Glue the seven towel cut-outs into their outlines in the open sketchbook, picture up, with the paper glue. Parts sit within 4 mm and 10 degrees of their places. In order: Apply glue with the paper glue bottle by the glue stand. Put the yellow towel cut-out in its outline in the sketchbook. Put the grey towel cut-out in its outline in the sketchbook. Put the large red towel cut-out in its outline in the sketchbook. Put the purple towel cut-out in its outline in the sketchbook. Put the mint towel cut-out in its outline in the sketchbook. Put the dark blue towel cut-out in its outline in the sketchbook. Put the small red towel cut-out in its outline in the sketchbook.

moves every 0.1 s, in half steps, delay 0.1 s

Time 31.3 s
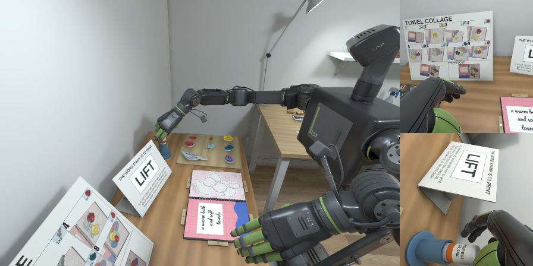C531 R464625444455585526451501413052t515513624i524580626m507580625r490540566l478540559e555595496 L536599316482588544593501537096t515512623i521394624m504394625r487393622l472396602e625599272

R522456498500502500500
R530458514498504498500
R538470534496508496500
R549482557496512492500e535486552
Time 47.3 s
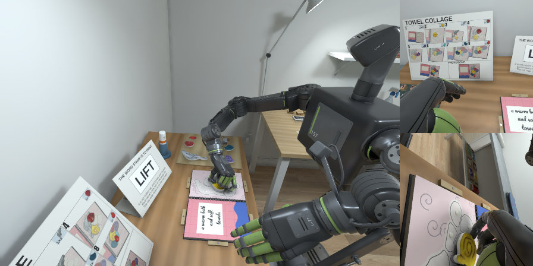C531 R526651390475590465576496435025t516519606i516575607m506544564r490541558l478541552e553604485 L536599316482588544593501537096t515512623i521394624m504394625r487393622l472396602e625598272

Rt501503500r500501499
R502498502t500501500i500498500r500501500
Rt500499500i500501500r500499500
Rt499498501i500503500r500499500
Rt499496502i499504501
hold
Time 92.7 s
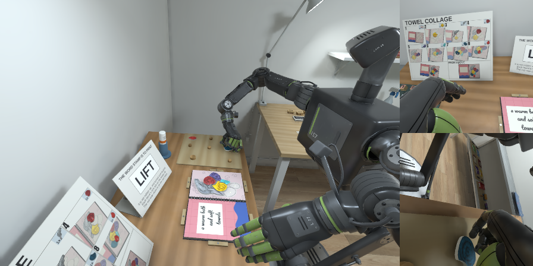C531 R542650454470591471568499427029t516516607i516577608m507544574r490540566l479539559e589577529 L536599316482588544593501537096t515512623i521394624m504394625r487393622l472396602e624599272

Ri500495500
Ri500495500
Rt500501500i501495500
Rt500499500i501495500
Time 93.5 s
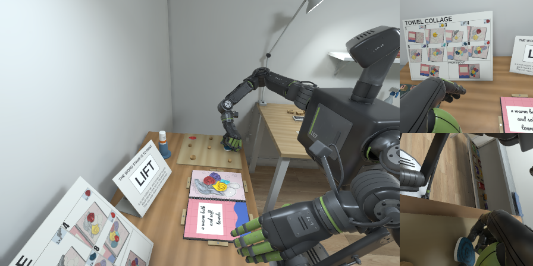C531 R542650454470591471568499427020t517521606i517569607m507544573r490540565l478539558e589577529 L536599316482588544593501537096t515512623i521394624m504394625r487393622l472396602e624599272

Rm500500497r500500497l501501498
Rm500500497r500500497l500500498
Rm500500497l500500498
R502496500i501495499m500500497r500500497l500500498
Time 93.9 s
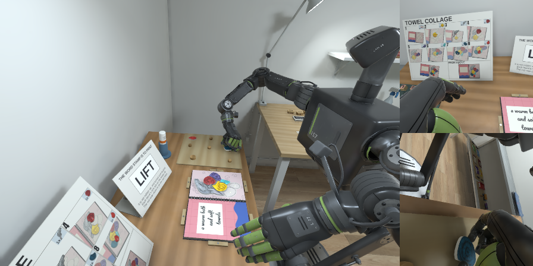C531 R542650454470591471568499427018t517523606i517569608m507544569r490540562l479540556e589577529 L536599316482588544593501537096t515512623i521394624m504394625r487393622l472396602e624599272

R502490500
R500478492m500500497r500501498l500501498
R498468478
R497466448502496502500
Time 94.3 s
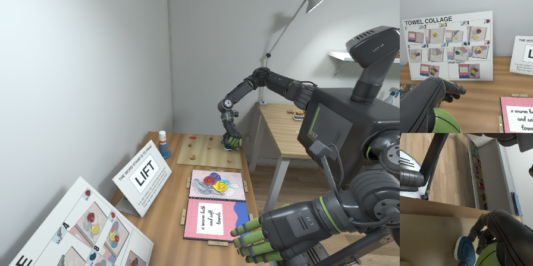C531 R542647453469591471568499427018t517523607i517569608m507544566r491540559l479540553e589576529 L536599316482588544593501537096t515512623i521394624m504394625r487393622l472396602e624599272

R491466408504492504500m500501499r499501499e430472461
R487472380504492504500e407466441
R485482374504492504500e403470427
R487492374504490504500e403478411
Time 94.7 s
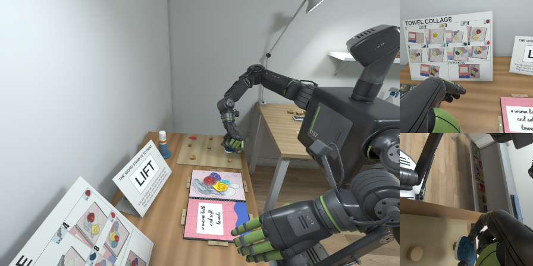C531 R540641432469591472572503431018t517523607i517569608m507545564r490541558l479541552e571570517 L536599316482588544593501537096t515512623i521394624m504394625r487393622l472396602e625599272

R489496374502490504500e409478399
R489504372502490506500
R487514370502490506500
R487524378502492504500e439508383
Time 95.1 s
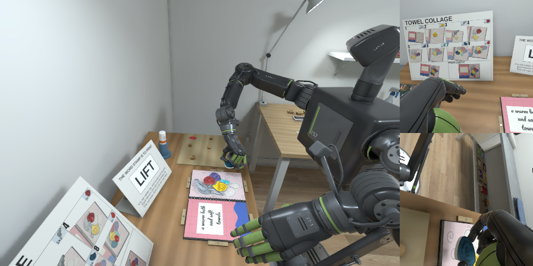C531 R537641404469591472577507437018t517523607i517569608m507545564r490541558l479541552e552567493 L536599316482588544593501537096t515512623i521394624m504394625r487393622l472396602e625599272

R489534400502494504500e455512394
R495532436500494504500
R498524470
R498514492
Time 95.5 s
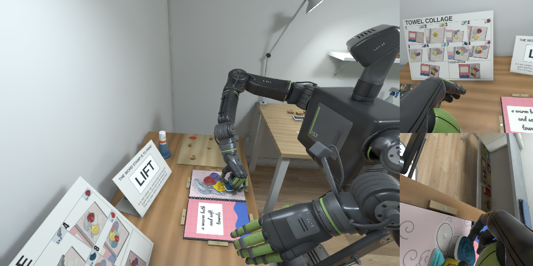C531 R535648385469591472580510441018t517523607i517569608m507545564r490541558l479541552e546571476 L536600316482588544593500537096t515512623i521394624m504394625r487393622l472396602e625599272

R500506500500500502500
Rt501502499r500501499
hold
hold
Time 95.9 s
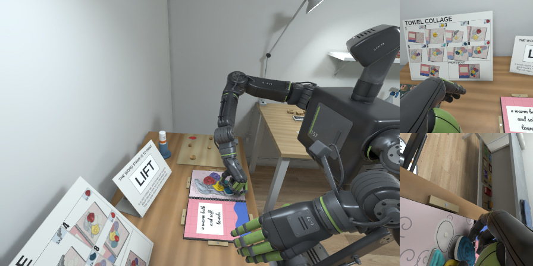C531 R535649384468590472580510441018t517523607i517569608m507545564r490542558l479541552e545571476 L536599316482588544593501537096t515512623i521394624m504394625r487393622l472396602e625599272

R504498502498502500500
hold
R504500504
R502504504
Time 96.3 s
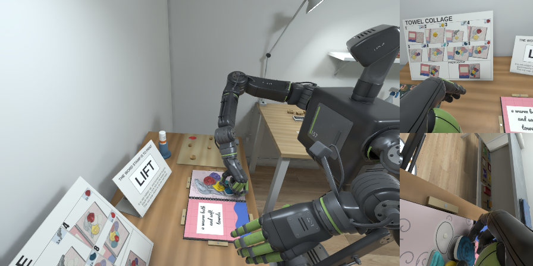C531 R535649384468590472580510440018t518523607i517569608m507545564r490542557l479541552e546571476 L536599316482588544593501537096t515512623i521394624m504394625r487393622l472396602e625599272

hold
hold
hold
Rt500501499i500498499
Rt500499500i500499500
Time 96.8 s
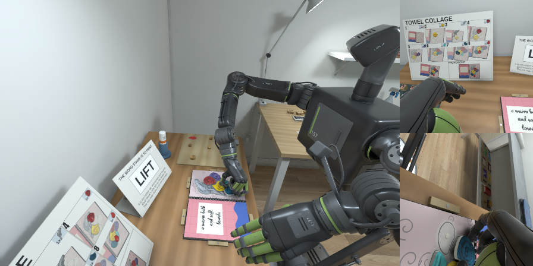C531 R535650384468590472580510440018t518523606i517569608m507545564r490542557l479541552e545571476 L536599316482588544593501537096t515512623i521394624m504394625r487393622l472396602e625599272

Rt500498500i500502500
Rt500495500i500504500
Rt499496501i500505500
Rt499497500
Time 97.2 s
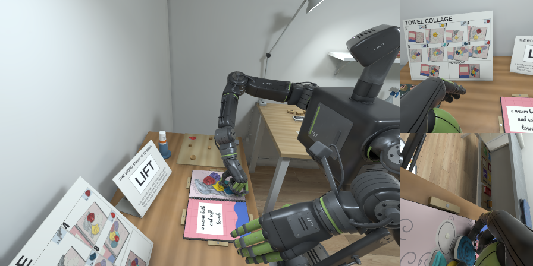C531 R535650384468590472580510440024t518519607i517572608m507545564r490542557l479541552e545571476 L536599316482588544593501537096t515512623i521394624m504394625r487393622l472396602e625599272

hold
Rt500500499
R502496500i499502500
R502494500500502500500
R502490502m500500501r500500501l500500501
R502484502m500499505r500499504l500499504
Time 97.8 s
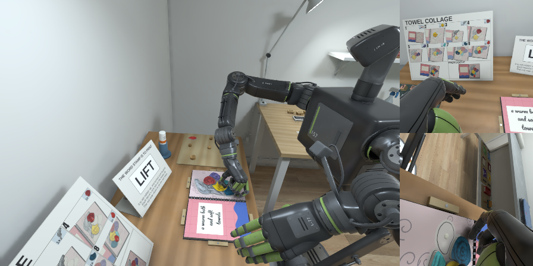C531 R535650384468590472579510440026t517518606i516575608m507545564r490542557l479541552e545571476 L536599316482588544593501537096t515512623i521394624m504394625r487393622l472396602e625599272

R502482502i500499500m500500506
Rm500500506l500499502
Rm500500505r500500502l500500502
Rt499501500m500499504r500500502
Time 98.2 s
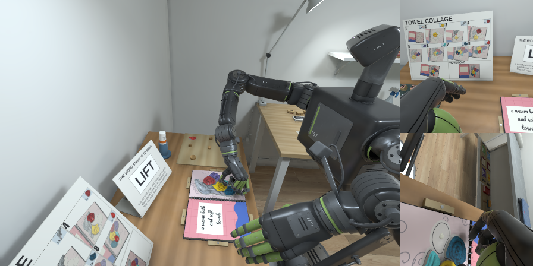C531 R536647384467590472579510440026t517518606i516575608m507544571r490541561l478540556e546570477 L536599316482588544593501537096t515512623i521394624m504394625r487393622l472396602e625599272

Rl500500503
R502494502t499499501i500501500r500500502
R502490502r500500502l501500502
R498482510r500500502
